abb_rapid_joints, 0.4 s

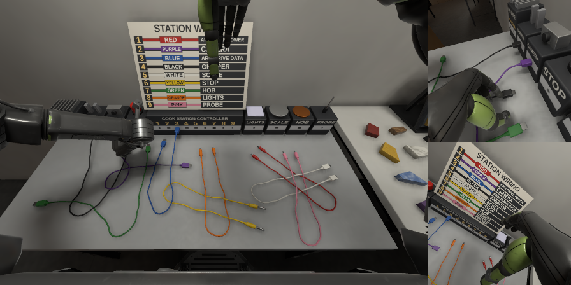R joints 117 16 -72 99 -97 106 -100, 427 1 1264, 0 0 -100, 100 0 0, 96, tips 15 -12 123, 21 106 124, 4 106 125, -13 107 122, -28 104 102. L joints 93 41 -126 101 -127 87 -2, 512 325 877, 43 5 -90, 14 -99 2, 16, tips 15 -25 124, 15 -68 126, 7 -44 74, -10 -40 66, -21 -39 60. Torso joints 450. Base. Head 0 51. Camera 100 1 1413, 62 0 -78, 0 -100 0
T_ROB_R: MoveAbsJ [117.5,16.1,-72.2,98.8,-97.1,106.2,-99.8], vmax, fine, tool0;
T_ROB_R: g_MoveTo 96.0;
T_ROB_R: Set_thumb [15.0,-12.0,123.1];
T_ROB_R: Set_index [21.1,105.7,124.2];
T_ROB_R: Set_middle [4.0,106.3,125.3];
T_ROB_R: Set_ring [-12.5,106.7,121.6];
T_ROB_R: Set_little [-28.1,104.4,102.2];
T_ROB_L: MoveAbsJ [93.5,40.8,-125.7,101.1,-126.5,87.5,-1.6], vmax, fine, tool0;
T_ROB_L: g_MoveTo 16.0;
T_ROB_L: Set_thumb [14.8,-25.1,124.2];
T_ROB_L: Set_index [15.3,-68.5,125.5];
T_ROB_L: Set_middle [6.6,-43.7,73.6];
T_ROB_L: Set_ring [-10.1,-40.4,66.0];
T_ROB_L: Set_little [-21.1,-38.8,59.5];
Set_torso [449.9];
Set_base [0.0,0.0,0.0];
Set_head [0.1,51.4];

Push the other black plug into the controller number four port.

T_ROB_R: MoveAbsJ [117.8,16.1,-71.9,98.0,-96.9,106.4,-100.5], vmax, fine, tool0;
T_ROB_L: MoveAbsJ [92.4,47.7,-125.7,103.6,-133.3,83.7,-7.1], vmax, fine, tool0;
T_ROB_L: Set_thumb [14.9,-24.4,124.3];
T_ROB_L: Set_index [14.6,-68.9,125.5];
T_ROB_L: Set_middle [6.6,-44.2,73.2];
T_ROB_L: Set_ring [-10.1,-40.4,65.1];
T_ROB_L: Set_little [-21.5,-38.7,59.5];
Set_torso [445.3];
Set_base [0.2,0.0,0.0];
